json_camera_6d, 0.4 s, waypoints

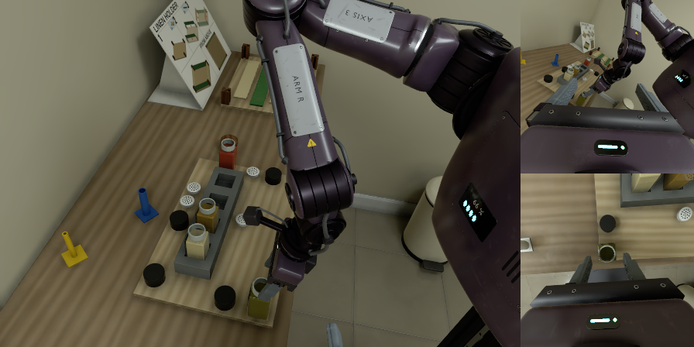R 15 195 756, -35 63 69, 18 -68 71, 58. L 21 188 434, 1 -57 82, 92 -31 -22, 110. Camera 805, 7 -71 -70
{"right": {"position": [0.015, 0.195, 0.756], "rotation": [-0.920, -0.372, -0.123, 0.180, -0.680, 0.711], "gripper": 0.058}, "left": {"position": [0.021, 0.188, 0.434], "rotation": [-0.381, -0.759, -0.528, 0.925, -0.308, -0.225], "gripper": 0.110}}

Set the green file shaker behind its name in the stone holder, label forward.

{"right": {"position": [0.017, 0.197, 0.757], "rotation": [-0.919, -0.374, -0.124, 0.182, -0.681, 0.709], "gripper": 0.058}, "left": {"position": [0.021, 0.188, 0.434], "rotation": [-0.380, -0.760, -0.527, 0.925, -0.308, -0.224], "gripper": 0.110}}
